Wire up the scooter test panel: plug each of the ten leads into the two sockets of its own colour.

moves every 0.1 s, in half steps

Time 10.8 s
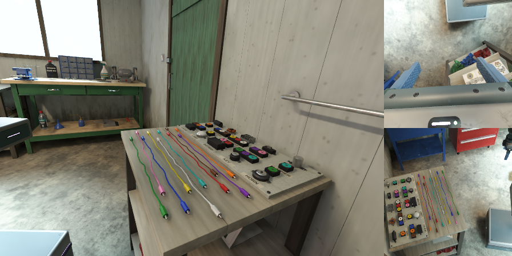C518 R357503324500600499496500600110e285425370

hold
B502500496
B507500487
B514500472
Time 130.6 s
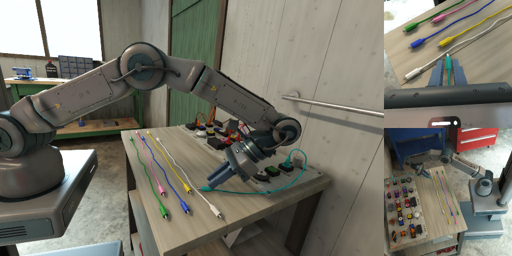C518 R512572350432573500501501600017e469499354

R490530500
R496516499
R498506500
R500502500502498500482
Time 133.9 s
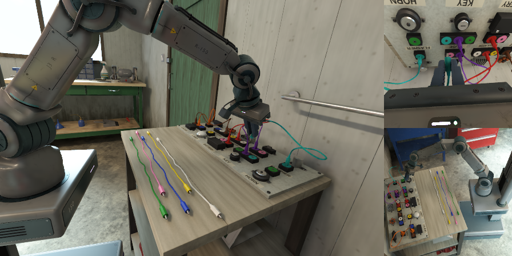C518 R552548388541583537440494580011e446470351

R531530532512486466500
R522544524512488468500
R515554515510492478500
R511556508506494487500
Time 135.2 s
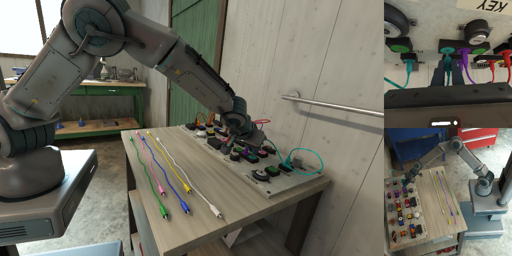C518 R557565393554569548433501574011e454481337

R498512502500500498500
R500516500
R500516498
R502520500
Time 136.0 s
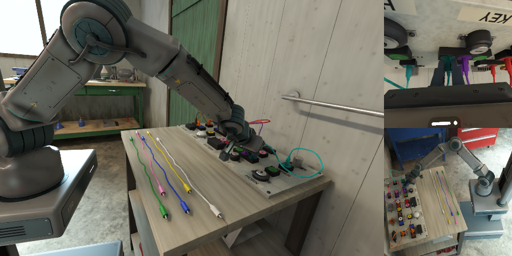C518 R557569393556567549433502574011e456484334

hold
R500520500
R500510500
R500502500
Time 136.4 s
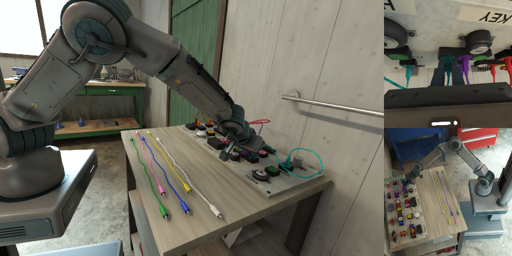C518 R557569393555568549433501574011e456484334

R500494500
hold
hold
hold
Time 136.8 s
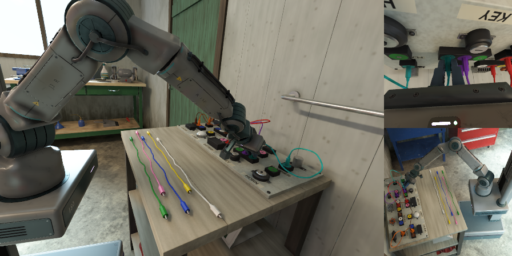C518 R558569393554569548433501574011e456483336

R500494500500500500510
R500494500500500500506
hold
hold
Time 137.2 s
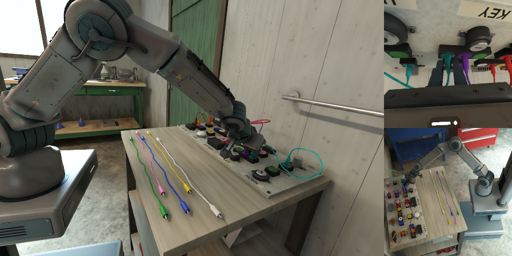C518 R558568393554569548433501574017e455483336

R494496497
R486486489
R481474482
R477470480
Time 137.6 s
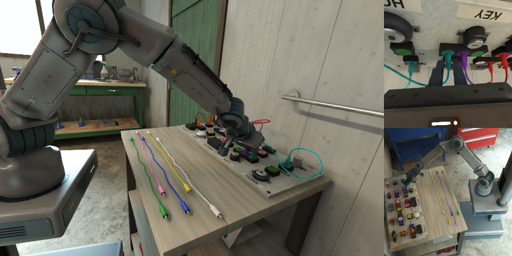C518 R555566391554569548433501574017e453480335

R477468481
R477466481498500500500
R479464480492496501500
R479466482481488503500
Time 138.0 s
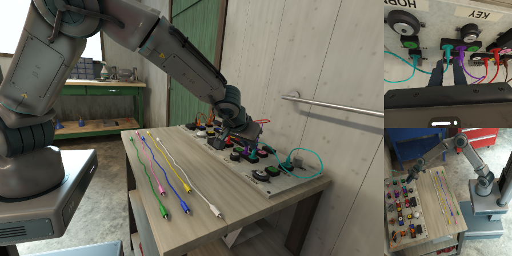C518 R550557387553571546432504573017e446474334

R478470478473484505500
R475474473468482506500
R473480469464482506500
R474486467464482506500
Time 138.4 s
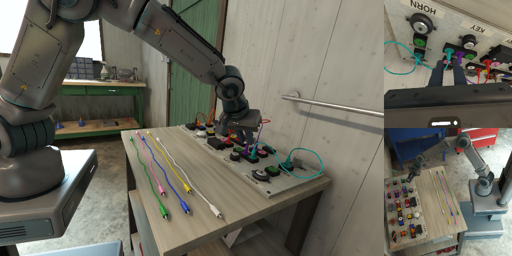C518 R545553381545583534422517561017e441468342

R474494467464480506500
R474500463464480506500
R474504463462480505500
R474506465462480507500
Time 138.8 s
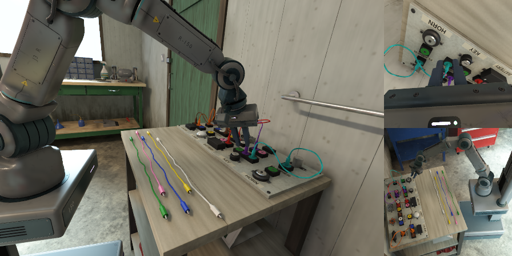C518 R539552374537591518414527543017e438465348

R474506465464482508500
R474508465464482506500
R474508465464480506500
R474508463464480506500
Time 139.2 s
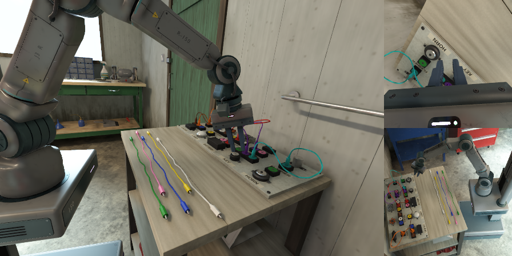C518 R535554367532595501408531526017e436463352

R474508463464482506500
R472510464464482506500
R474508465464480506500
R474508463464480508500
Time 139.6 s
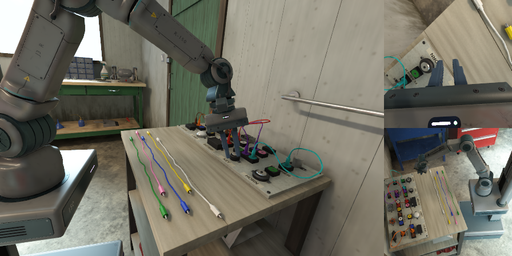C518 R529555359529593479405530502017e433462356

R474510465464482508500
R474512465462482505500
R474512465462480505500
R474512465464480506500
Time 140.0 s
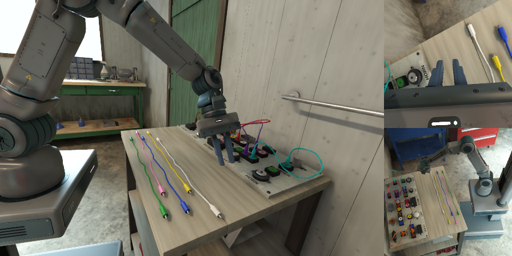C518 R523558351529586459405524482017e432461360

R476514465464482506500
R476514465464482506500
R476516467464480506500
R474516465464480506500
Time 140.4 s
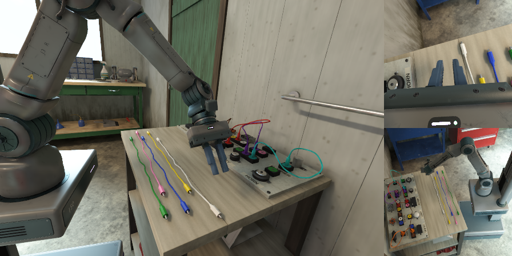C518 R518561344533575443408513464017e431461364

R474518467464482506500
R476520467466484506500
R479520470475486505500
R481518472485492503500
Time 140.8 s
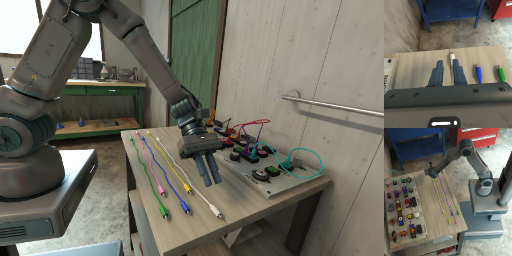C518 R513565338537564432412500452017e433462367

R485512481494496501500
hold
R498500498
hold
hold
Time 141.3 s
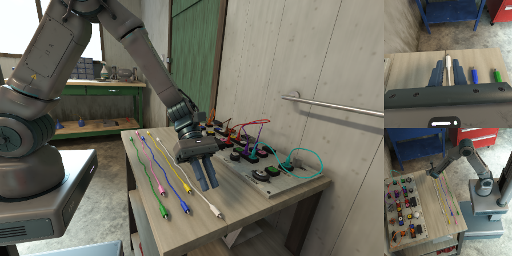C518 R512566336538563432413499451017e433462367

R506514491
R512528482
R515540474
R513542476
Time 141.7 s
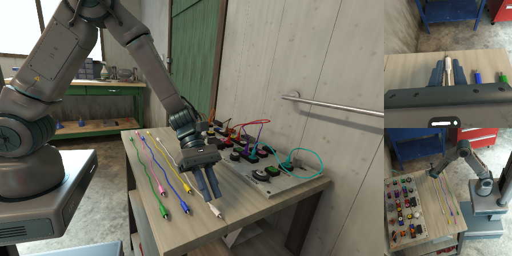C518 R514572332537563432413499451017e437464367

R510538481
R506530489
R503516496
hold
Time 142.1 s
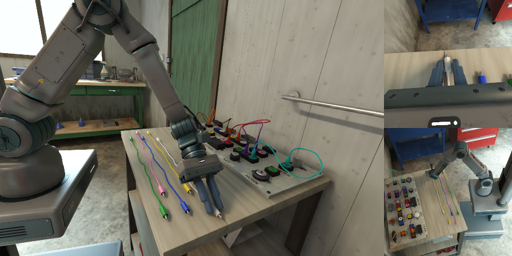C518 R515577330538563432413499451017e442468367

R500502500
R500502500502502500483
hold
R502502500500500500500
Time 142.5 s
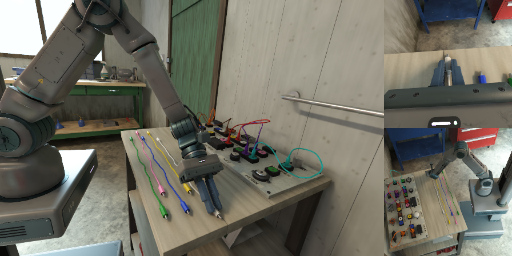C518 R515577330537563432412500452011e442468367

hold
hold
hold
R500486502
R497466507502500498500
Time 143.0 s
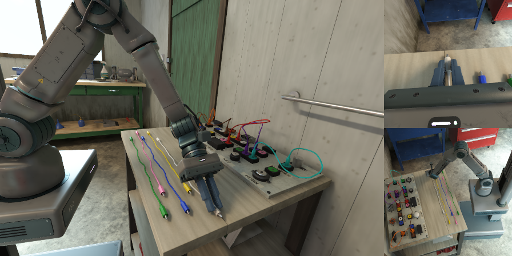C518 R515575331537563432412500452011e441467367

R492446513511506498500
R490438521519512497500
R495436529527516497500
R497440538531520496500
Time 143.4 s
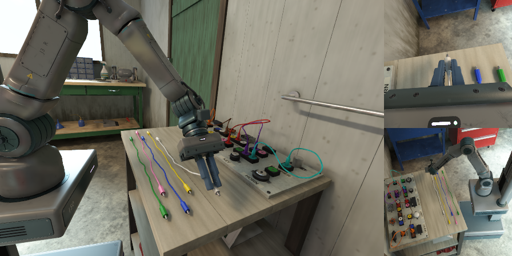C518 R513562336533571438409509460011e431461364

R504448545534522494500
R509456552534522494500
R515466560533520496500
R520474565533520496500
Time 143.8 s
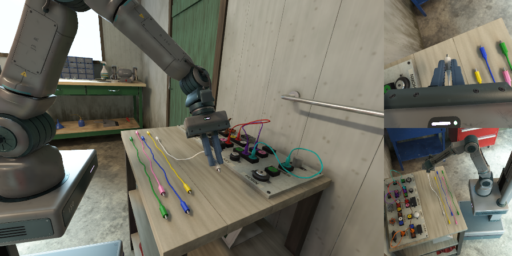C518 R516554347528583452404520478011e426458362

R524482566534522494500
R524486566536522494500
R524486566536520494500
R524486566534520494500
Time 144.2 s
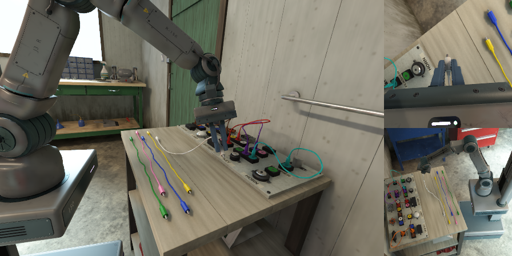C518 R521551360526592470404527499011e427458361

R524486566534522494500
R524486566534522494500
R524486566536522494500
R524486566536520494500
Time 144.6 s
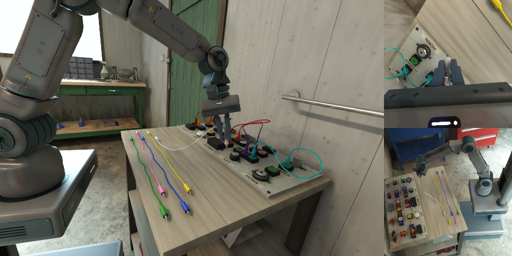C518 R526548372526595486406529519011e430460361

R524486566534520494500
R525486564534522494500
R526486566536522494500
R529488564536520494500
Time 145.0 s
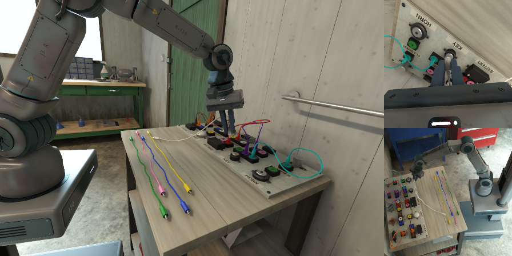C518 R532545387531595508413525542011e432461361

R529488564534520494500
R529488564534522494500
R530488567534522494500
R533490563534522494500
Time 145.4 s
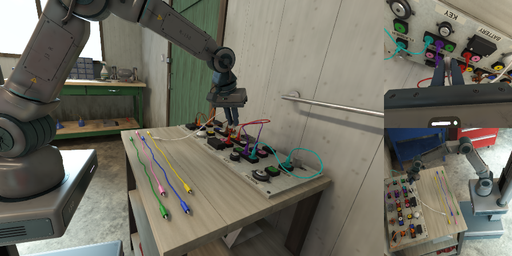C518 R538543401537590525422516560011e436463361

R533492563536520494500
R533490563534520494500
R535490562531518496500
R536492560525516495500
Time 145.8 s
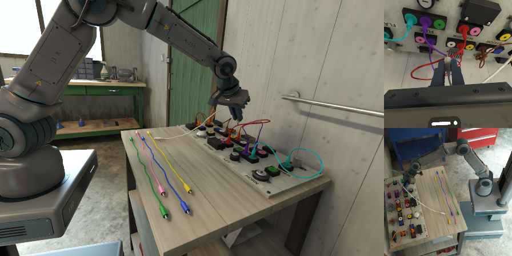C518 R545541412544582537430505571011e440466361

R530494548515510497500
R520494534507504497500
R511496518
hold
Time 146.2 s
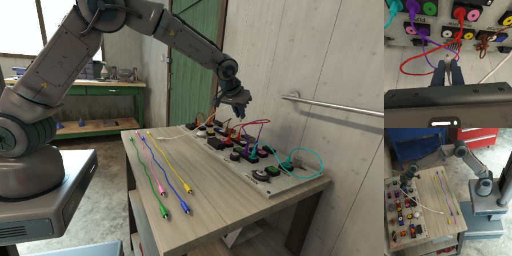C518 R549540420547578541433501575011e443468364

hold
hold
hold
hold
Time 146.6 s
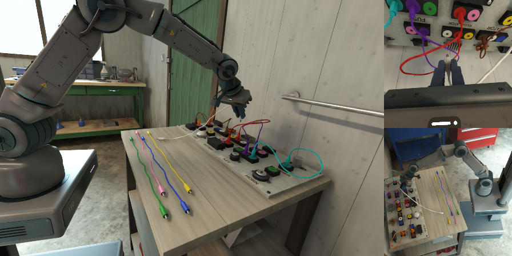C518 R549540420547578541433501575011e443468364

R515508507
R532518514
R547532521
R551540524
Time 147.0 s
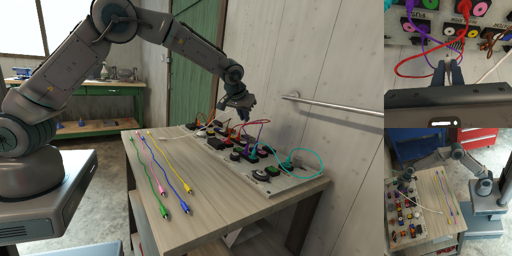C518 R556545423547578541433501575011e449473366

R545550523
R533560520
R511564518
R495564517
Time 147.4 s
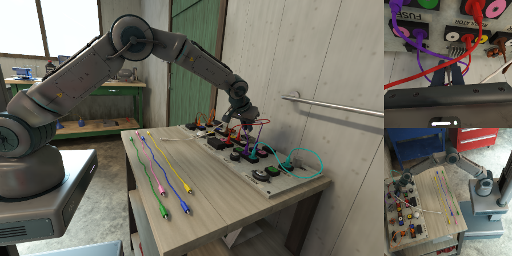C518 R562556427547578541433501575011e457482370

R487552514
R490540510
R493520505
hold
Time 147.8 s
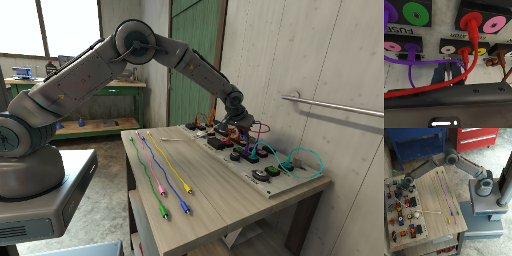C518 R560564429547578541433501575011e458484371

hold
hold
hold
R498504500502502502500
R496510501502504502500
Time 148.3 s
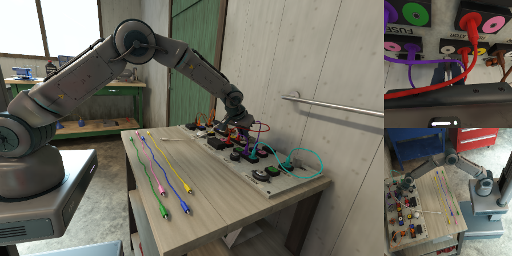C518 R560564429547578541434501575011e458484371

R498514502
R500514502
R500514498
R500516500502500500500
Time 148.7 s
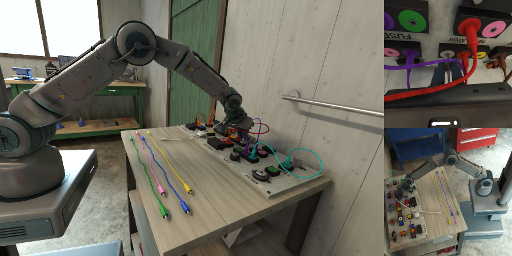C518 R559567429547578541435500576011e459484371

R500522500
R500528500
R502536502
R502540502
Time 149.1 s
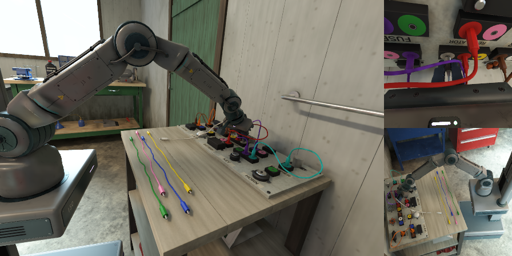C518 R559568429549577542435500576011e459485370

hold
hold
R502520500
R502510500
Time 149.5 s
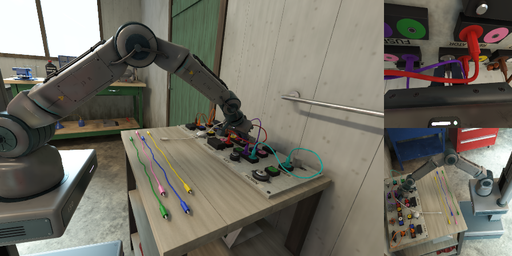C518 R559569429549577542435500576011e460485370

R500502500
R500496500
R500494500
hold
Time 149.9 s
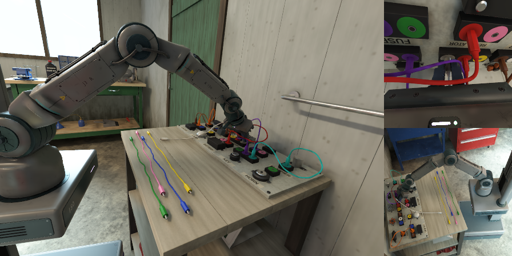C518 R559569429547578541435500576011e459485371

hold
hold
R500494500500500500510
R500494500500500498507
hold
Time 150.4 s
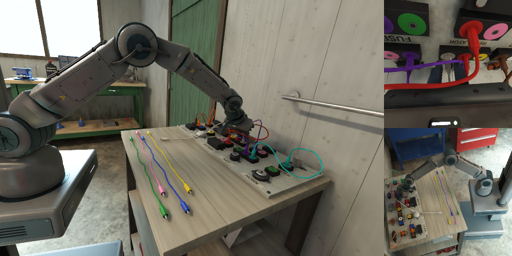C518 R559568429547578541435500576018e459485371

R493496497
R486482489
R479460482
R476446477
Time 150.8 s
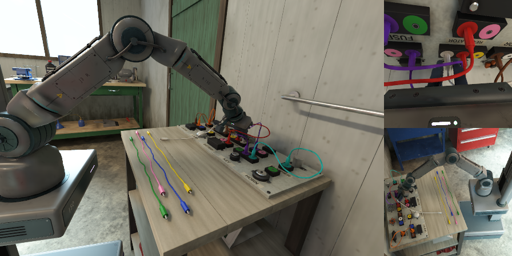C518 R557564427548578541435500576018e456481369

R476438477497502506500
R475434479494504513500
R473434483490506522500
R464438483486510530500
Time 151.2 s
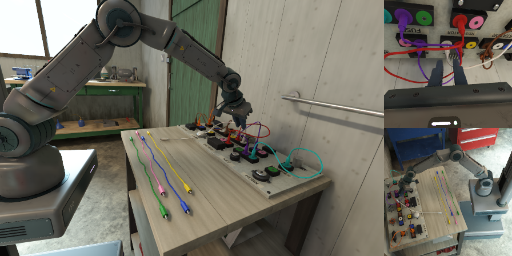C518 R552551423542583537437497577018e449474369

R453452491486512534500
R439470499485512536500
R432488506483512536500
R429502511483512536500
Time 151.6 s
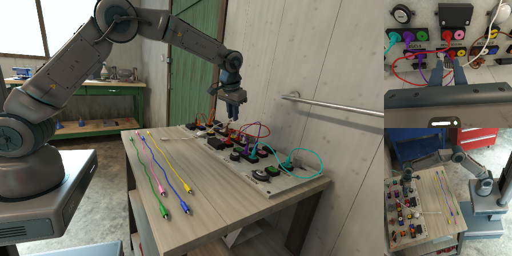C518 R540543422523594525445491583018e446472375

R428512515483512536500
R430518515485510536500
R430516515485510536500
R428516515483512536500
